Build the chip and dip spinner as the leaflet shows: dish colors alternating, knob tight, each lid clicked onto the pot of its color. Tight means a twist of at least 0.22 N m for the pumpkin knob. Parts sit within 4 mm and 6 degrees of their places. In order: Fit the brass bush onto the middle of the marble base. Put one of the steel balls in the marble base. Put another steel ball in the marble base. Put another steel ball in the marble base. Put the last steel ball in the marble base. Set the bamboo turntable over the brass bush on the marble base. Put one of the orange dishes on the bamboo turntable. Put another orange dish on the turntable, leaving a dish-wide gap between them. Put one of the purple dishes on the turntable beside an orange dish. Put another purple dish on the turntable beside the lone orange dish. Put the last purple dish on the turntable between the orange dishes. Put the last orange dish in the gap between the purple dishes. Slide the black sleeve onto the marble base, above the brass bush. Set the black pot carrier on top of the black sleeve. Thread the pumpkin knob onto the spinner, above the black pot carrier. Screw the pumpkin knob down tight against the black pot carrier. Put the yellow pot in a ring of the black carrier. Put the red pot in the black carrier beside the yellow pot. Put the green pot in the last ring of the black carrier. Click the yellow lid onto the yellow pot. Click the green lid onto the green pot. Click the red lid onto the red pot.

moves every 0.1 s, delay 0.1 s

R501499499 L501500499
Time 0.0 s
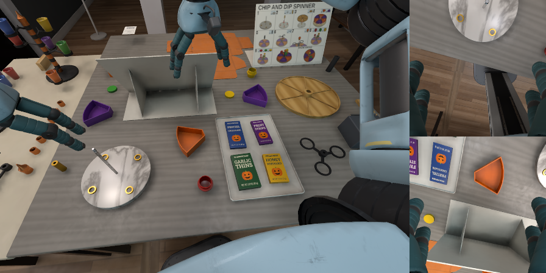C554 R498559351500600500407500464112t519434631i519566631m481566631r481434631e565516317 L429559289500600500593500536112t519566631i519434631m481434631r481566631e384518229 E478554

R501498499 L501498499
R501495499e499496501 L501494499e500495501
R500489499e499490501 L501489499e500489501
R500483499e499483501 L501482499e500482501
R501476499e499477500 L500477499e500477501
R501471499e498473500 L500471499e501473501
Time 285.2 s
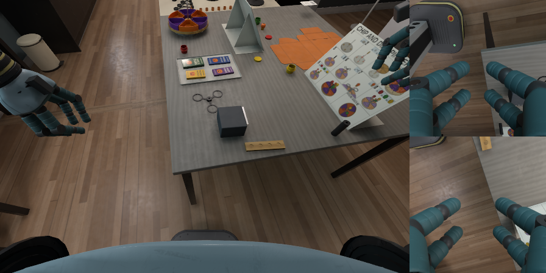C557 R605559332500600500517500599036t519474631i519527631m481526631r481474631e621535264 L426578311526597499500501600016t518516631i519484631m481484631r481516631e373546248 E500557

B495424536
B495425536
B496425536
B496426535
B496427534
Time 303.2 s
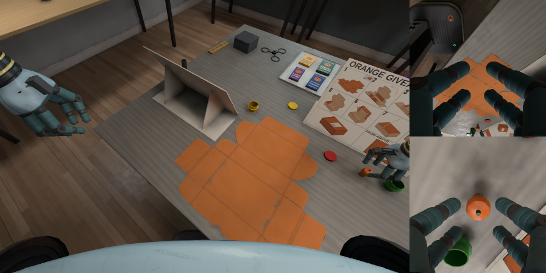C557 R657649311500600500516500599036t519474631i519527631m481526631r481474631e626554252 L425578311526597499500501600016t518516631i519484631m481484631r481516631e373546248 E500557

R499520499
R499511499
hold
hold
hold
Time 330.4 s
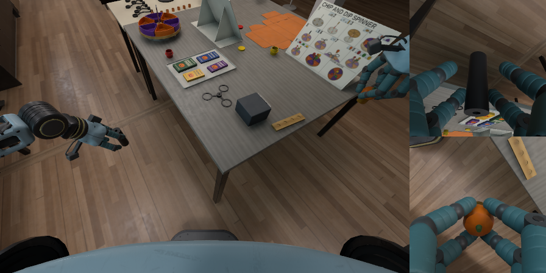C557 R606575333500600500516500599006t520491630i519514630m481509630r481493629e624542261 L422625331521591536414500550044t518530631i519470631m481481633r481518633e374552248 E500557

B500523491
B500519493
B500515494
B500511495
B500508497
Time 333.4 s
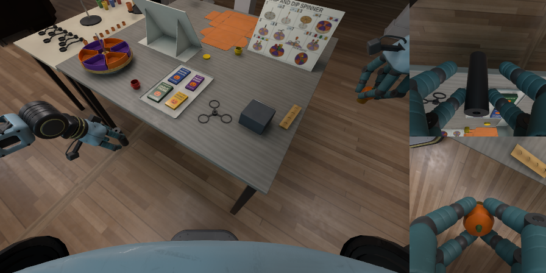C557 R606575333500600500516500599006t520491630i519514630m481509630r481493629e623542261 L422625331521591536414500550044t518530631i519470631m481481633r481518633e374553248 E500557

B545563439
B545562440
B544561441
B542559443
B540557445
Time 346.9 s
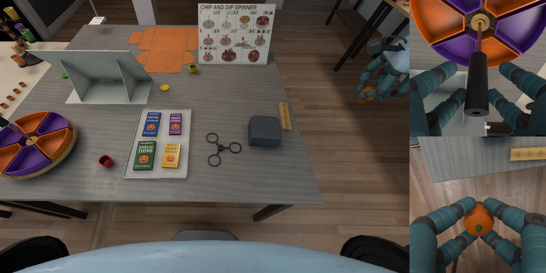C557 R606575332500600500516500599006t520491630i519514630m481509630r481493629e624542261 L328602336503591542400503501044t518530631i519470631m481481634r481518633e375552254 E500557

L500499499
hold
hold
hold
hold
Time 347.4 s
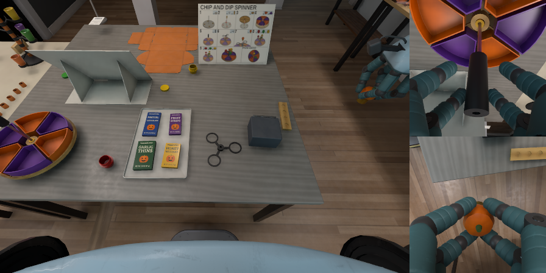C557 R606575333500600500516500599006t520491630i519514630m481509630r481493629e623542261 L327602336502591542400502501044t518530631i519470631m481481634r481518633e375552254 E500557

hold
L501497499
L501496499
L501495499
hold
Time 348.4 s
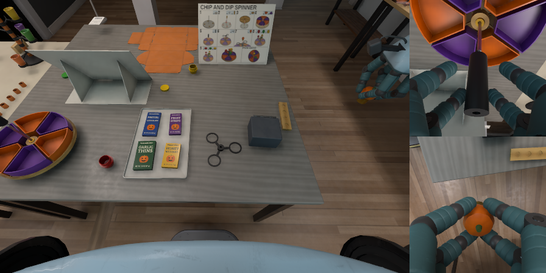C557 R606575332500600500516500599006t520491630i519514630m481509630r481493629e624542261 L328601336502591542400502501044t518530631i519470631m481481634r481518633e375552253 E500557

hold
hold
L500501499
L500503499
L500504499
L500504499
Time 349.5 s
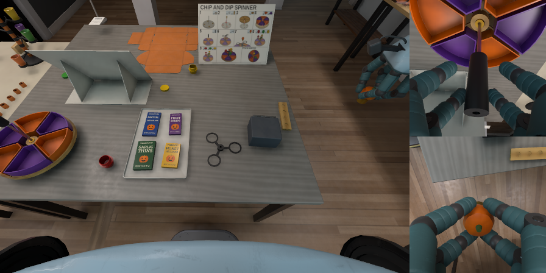C557 R606575333500600500516500599006t520491630i519514630m481509630r481493629e623542261 L327602336502591542400502501044t518530631i519470631m481481634r481518633e375552254 E500557

hold
hold
hold
L500497499
L500496499
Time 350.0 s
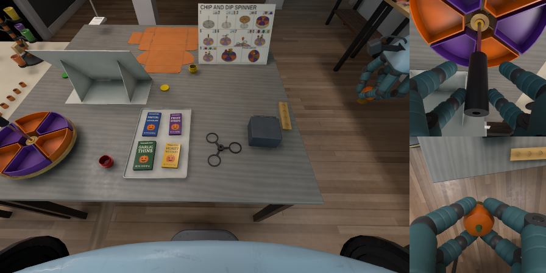C557 R606575333500600500516500599006t520491630i519514630m481509630r481493629e624542261 L327602336502591542400502501044t518530631i519470631m481481634r481518633e375552254 E500557

hold
L501497499
hold
hold
hold
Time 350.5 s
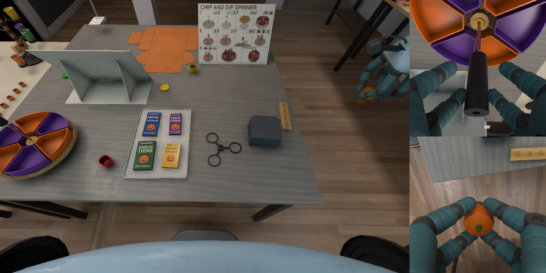C557 R606575332500600500516500599006t520491630i519514630m481509630r481493629e624542261 L327602336502591542400502501044t518530631i519470631m481481634r481518633e375552254 E500557

hold
hold
hold
L501499498501500499500
L500500498
L499502497
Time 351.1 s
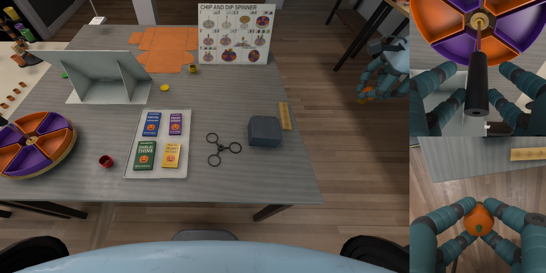C557 R606575332500600500516500599006t520491630i519514630m481509630r481493629e624542261 L327602336503591542400502501044t518530631i519470631m481481634r481518633e375552254 E500557

L499503498
L500503498
L501503499
L501504498
L501499499
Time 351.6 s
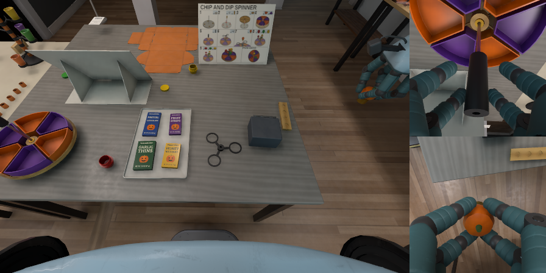C557 R606575333500600500516500599006t520491630i519514630m481509630r481493629e624542261 L327603336503590543400503501044t518530631i519470631m481481634r481518633e375552254 E500557

hold
hold
hold
hold
hold
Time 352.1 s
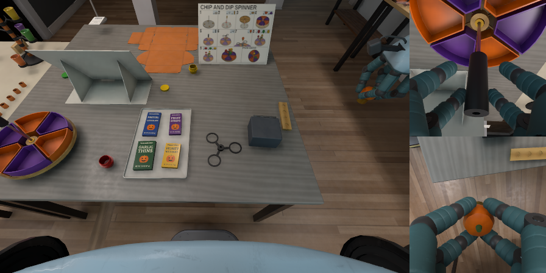C557 R606575333500600500516500599006t520491630i519514630m481509630r481493629e624542261 L327602336503590543400503501044t518530631i519470631m481481634r481518633e375552254 E500557

hold
L500497499
L500496499
hold
L501497498
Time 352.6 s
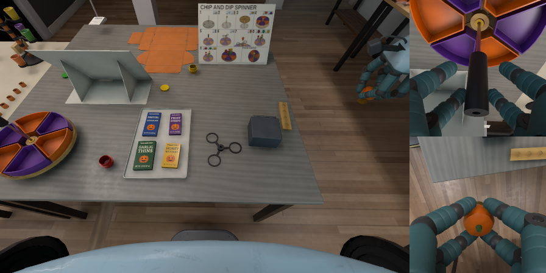C557 R606575333500600500516500599006t520491630i519514630m481509630r481493629e624542261 L327602336503590543400503501044t518530631i519470631m481481634r481518633e375552254 E500557

hold
L501498498
hold
hold
L501500500
L501501501499500500500
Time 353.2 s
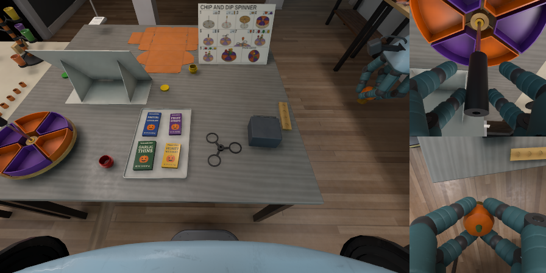C557 R606575332500600500516500599006t520491630i519514630m481509630r481493629e624542261 L327601336503590543400503501044t518530631i519470631m481481634r481518633e375552254 E500557

L501502501
L501503500
L501503499
L501504499
L501504498
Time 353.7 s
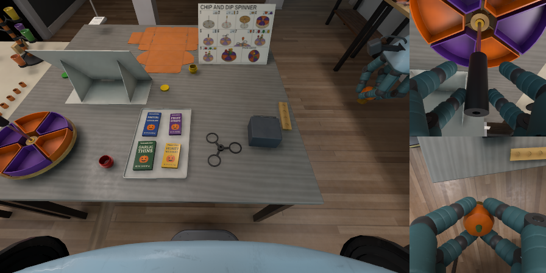C557 R606575332500600500516500599006t520491630i519514630m481509630r481493629e624542261 L327603337503591542400503501044t518530631i519470631m481481634r481518633e375553255 E500557

L501505498
L501505499
L501505499
L501505499
hold
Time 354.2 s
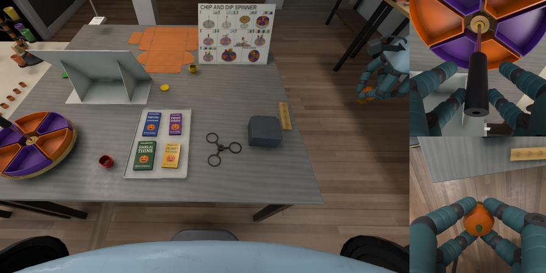C557 R606575332500600500516500599006t520491630i519514630m481509630r481493629e624542261 L327605337503591542400503501044t518530631i519470631m481481634r481518633e375553255 E500557

hold
hold
hold
L500512499
L500525499
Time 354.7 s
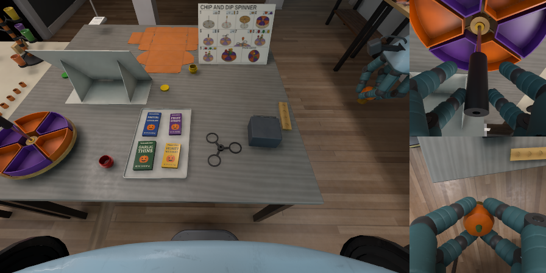C557 R606575332500600500516500599006t520491630i519514630m481509630r481493629e624542261 L327606336503591542400503501044t518530631i519470631m481481634r481518633e375553255 E500557

L501537499
L501542498
L501543498
L501542498
L500535498
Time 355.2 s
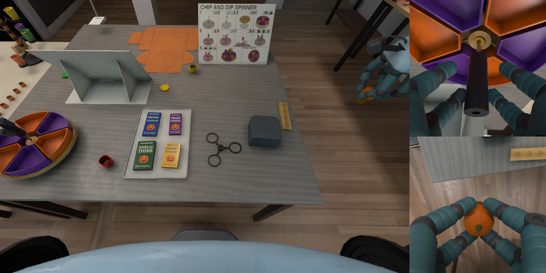C557 R606575332500600500516500599006t520491630i519514630m481509630r481493629e624542261 L327621337504591542400504501044t518530631i519470631m481481634r481518633e376558257 E500557

L500526498500500501500
L500515498
hold
hold
hold
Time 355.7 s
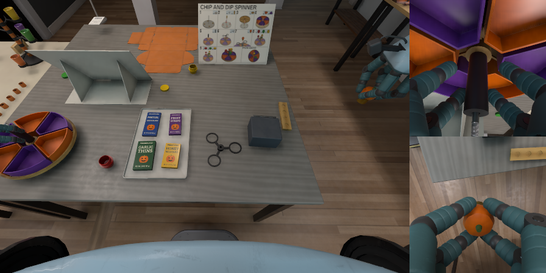C557 R606575332500600500516500599006t520491630i519514630m481509630r481493629e623542261 L327629336503591542400503501044t518530631i519470631m481480634r481518633e378562260 E500557

hold
Lm500507498r500493498
Lm500501500r500501500
Lt500502500i500498500m500498500r500502500
Lt500505500i500495500m500496500r500504500
Lt500508500i500492500m500488498r500513499
L501499499t500504500i500496500m500483497r500516498
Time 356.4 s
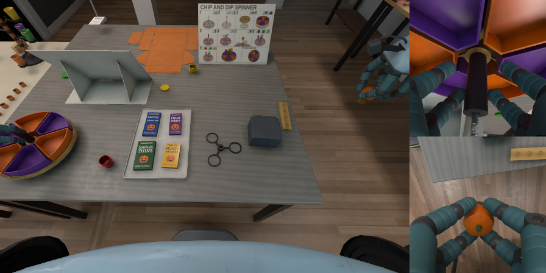C557 R606575332500600500516500599006t520491630i519514630m481509630r481493629e624542261 L327630336503591542400503501049t518533631i519468631m481477634r481520633e378562260 E500557

Lt500499500i500500501m500489497r500512498
Li500502500m500495498
L501497492m500501499r500501499
L501492480
L501479473
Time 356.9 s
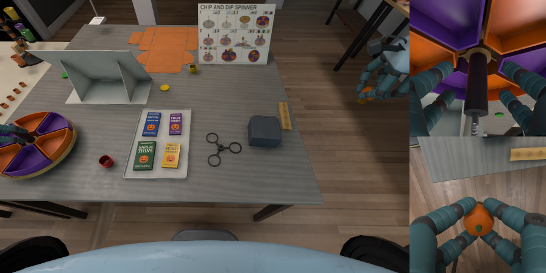C557 R606575332500600500516500599006t520491630i519514630m481509630r481493629e624542261 L327629336503591542400503501051t518534631i519467631m481466631r481533631e378562260 E500557

L501459473
L508443481500502499500
L521434490500504499500
L540445498500509499500
L559469502500513500500
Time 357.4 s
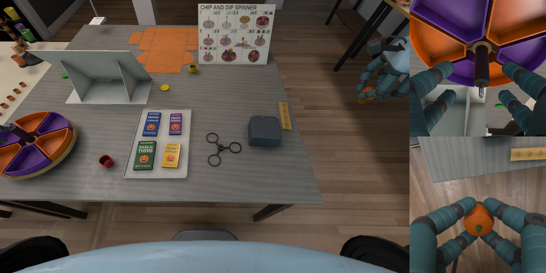C557 R606575333500600500516500599006t520491630i519514630m481509630r481493629e624542261 L330612328503591542400502502050t518534631i519467631m481466631r481533631e373551246 E500557

L574492504500517500500
L582508505500519499500
L586514505500520499500
L586517505500520499500
L587517505500520499500
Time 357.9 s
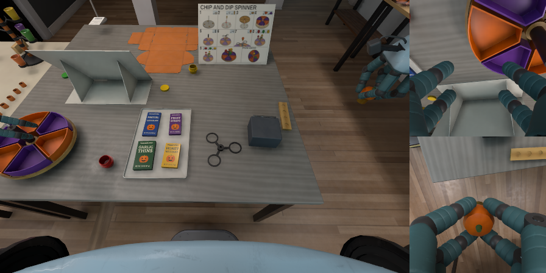C557 R606575333500600500516500599006t520491630i519514630m481509630r481493629e623542261 L359610330511591540403501524050t518534631i519467631m481466631r481533631e373542237 E500557

L586517505500520499500
L586516505500520499500
L586517505500520499500
L586517506501520499500
L586517506501519499500
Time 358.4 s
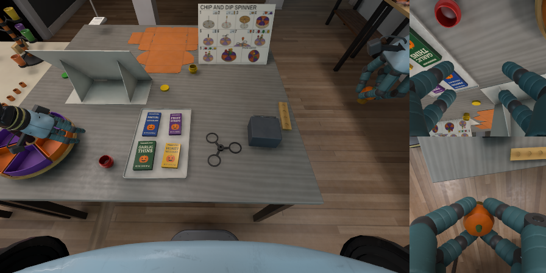C557 R606575333500600500516500599006t520491630i519514630m481509630r481493629e623542261 L393617332522591535413502549050t518534631i519467631m481466631r481533631e373544239 E500557

L585516506501519499500
L585516505500519500500e507534535
L585516505500519500500
L585516506501519500500
L585516506501519500500
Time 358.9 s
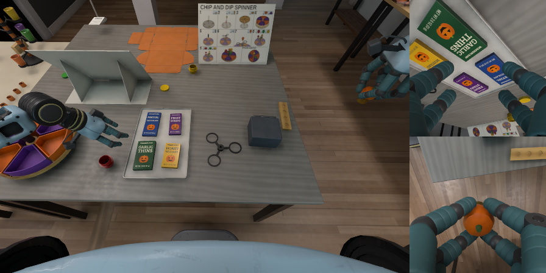C557 R606575333500600500516500599006t520491630i519514630m481509630r481493629e623542261 L427624335530591529429502570050t518534631i519467631m481466631r481533631e374557251 E500557

L585516505501519499500
L584517505501519500500
L584517505501519500500
L584517505501519500500
L584517505501519500500
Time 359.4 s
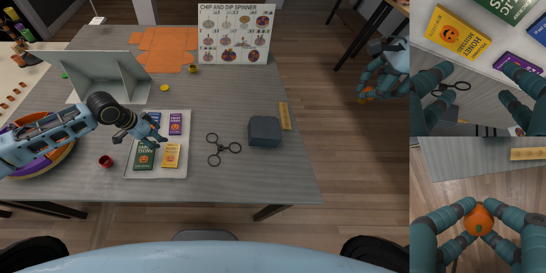C557 R606575332500600500516500599006t520491630i519514630m481509630r481493629e623542261 L460632337536591520450501586050t518534631i519467631m481466631r481533631e385572269 E500557

L584517505501519500500e556523545
L584516506501519500500
L584516505501519500500
L583516505501519499500
L581516505501518499500
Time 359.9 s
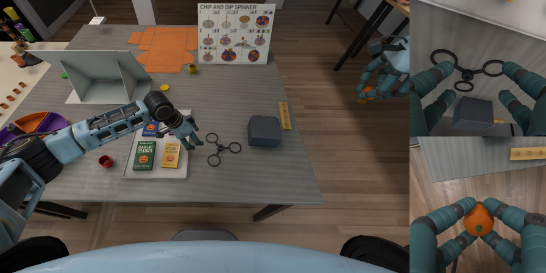C557 R606575332500600500516500599006t520491630i519514630m481509630r481493629e623541261 L494639339540591510474501597050t518534631i519467631m481466631r481533631e408582287 E500557

L578517505501517499500
L564519504501514500500
L543525502501509500500
L521525501
L507518500
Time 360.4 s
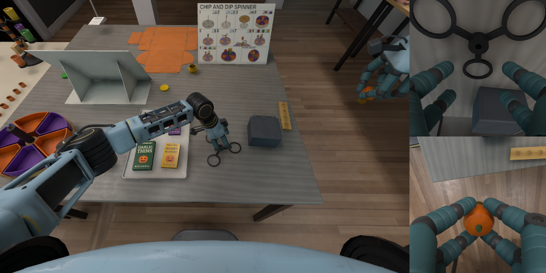C557 R606575332500600500516500599006t520491630i519514630m481509630r481493629e623541260 L520647341541591501495501600050t518534631i519467631m481466631r481533631e435585295 E500557

L500509500501500499500
hold
hold
hold
hold
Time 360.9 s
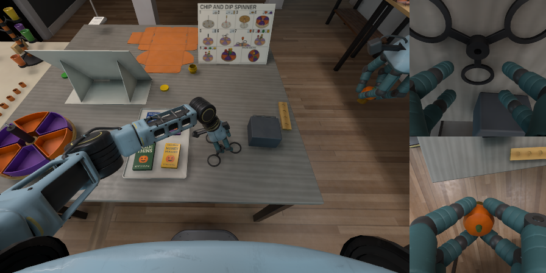C557 R606575332500600500516500599006t520491630i519514630m481509630r481493629e623541261 L522650341542591502495501600050t518534631i519467631m481466631r481533631e438586294 E500557

hold
L498499499
L497499499
hold
hold
hold
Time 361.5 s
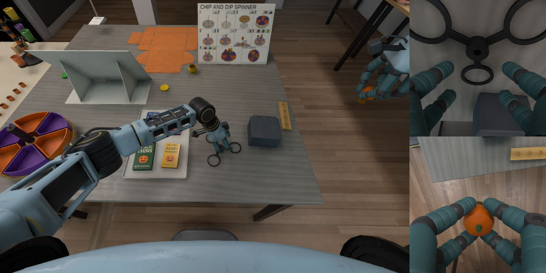C557 R606575332500600500516500599006t520491630i519514630m481509630r481493629e623541261 L521650341542591502495500600050t518534631i519467631m481466631r481533631e438586294 E500557

L499500499t500495500i500505500m500505500r500496500
L499502499r500495500
L499504499t500495500m500505500
L499506499t500499500i500502500m500502500r500498500
L499506499t500493499i500511498m500511498r500489498
L499506499t500498500i500502500m500502500r500498500
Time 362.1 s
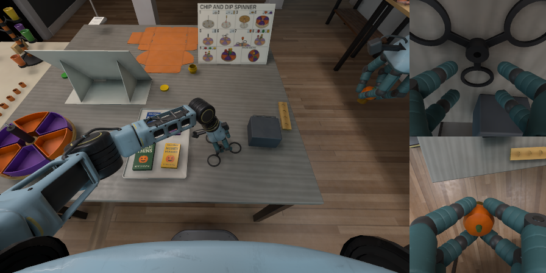C557 R606575332500600500516500599006t520491630i519514630m481509630r481493629e623541261 L521651341542591502495501600041t518529631i519471631m481471631r481529631e438587294 E500557

L499506498t500491498i500512497m500512497r500488497
L499506498t500502501i500497501m500497501r500503501
L499506498
L499506499
L499506499t500502500
